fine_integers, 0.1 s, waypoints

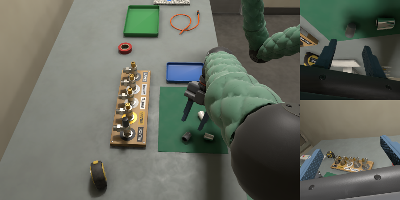R 481 -536 375, 94 34 -7, 33 -93 -14, 110. L 572 -139 75, 39 40 -83, -71 70 0, 50. Camera 757 301 753, -7 -63 -77, -99 14 -2
48077,-53622,37495,-20741,-2161,-18823,11000,57195,-13891,7469,-9909,23761,3060,4990

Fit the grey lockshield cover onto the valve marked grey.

48010,-53668,37499,-20730,-2168,-18842,11000,57148,-13923,7203,-9897,23781,3025,4990
